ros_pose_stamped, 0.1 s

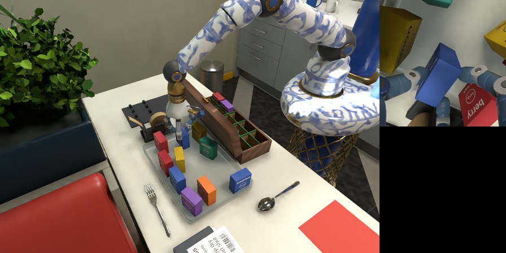R 598 -171 75, 0 0 -100, 100 -1 0, 41, tips 0 -28 147, 25 15 147, -24 15 147. Base. Camera 884 426 674, -36 -66 -66, -86 51 -4
pose: {position: {x: 0.5978, y: -0.1714, z: 0.0753}, orientation: {x: -0.709, y: -0.705, z: -0.001, w: 0.000}}
gripper: {position: 0.0409}
thumb: {thumb_x: 0.0000, thumb_y: -0.0284, thumb_z: 0.1469}
index: {index_x: 0.0245, index_y: 0.0149, index_z: 0.1467}
middle: {middle_x: -0.0242, middle_y: 0.0147, middle_z: 0.1469}
base: {forward: 0.0000, left: 0.0000, turn_left: 0.000}

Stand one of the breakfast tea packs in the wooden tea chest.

pose: {position: {x: 0.5979, y: -0.1714, z: 0.0762}, orientation: {x: -0.709, y: -0.705, z: -0.002, w: 0.000}}
gripper: {position: 0.0000}
thumb: {thumb_x: 0.0000, thumb_y: -0.0072, thumb_z: 0.1379}
index: {index_x: 0.0032, index_y: 0.0013, index_z: 0.1351}
middle: {middle_x: -0.0024, middle_y: 0.0011, middle_z: 0.1353}
base: {forward: 0.0000, left: 0.0001, turn_left: 0.000}
